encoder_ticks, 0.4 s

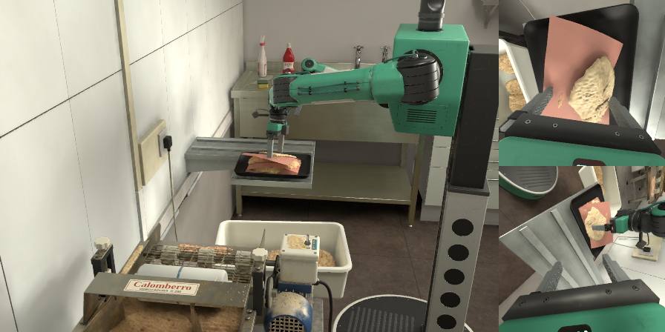R joints 19 48 -3 90 92 -93 20, 569 -407 1052, 14 69 -71, 12 70 71, 80. L joints 79 -11 -109 60 -96 79 70, 580 -141 944, 3 16 -99, -8 -98 -17, 110. Torso joints 796. Base. Camera 79 1673 1680, 29 -87 -39, -95 -31 -1
2267,2589,2017,3069,3090,990,2276,80,2949,1923,811,2735,958,2945,2841,110,796,0,0,2048

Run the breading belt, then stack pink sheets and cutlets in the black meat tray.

2267,2589,2017,3070,3090,990,2277,80,2952,1840,758,2685,931,2998,2741,110,796,0,0,2048
